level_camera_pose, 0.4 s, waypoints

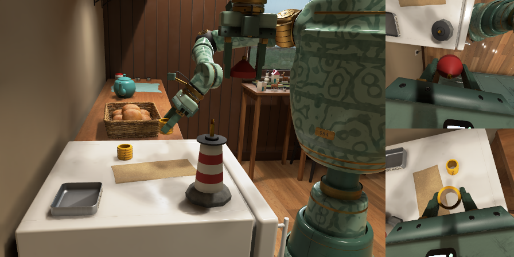R -78 311 998, -63 77 -13, -22 -2 98, 48. L 110 96 707, 0 100 0, 100 0 4, 55. Base. Camera 421, 1 30 95, 100 -4 0
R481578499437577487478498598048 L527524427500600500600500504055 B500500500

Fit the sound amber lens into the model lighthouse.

R493565478450577461437499578042 L527524427499600500600501504045
